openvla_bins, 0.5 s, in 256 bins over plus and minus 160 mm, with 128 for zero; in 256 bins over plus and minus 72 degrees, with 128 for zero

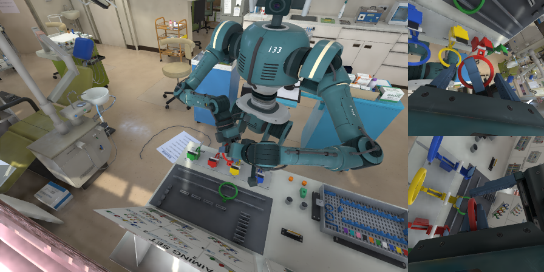R 117 84 703, 29 94 15, 24 8 -97, 6. L 109 62 688, -27 6 96, -94 -23 -25, 88. Base. Camera 1533, 0 -73 -69

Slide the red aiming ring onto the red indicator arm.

127 91 191 149 154 127 1 128 128 128 128 128 128 203 128 128 128
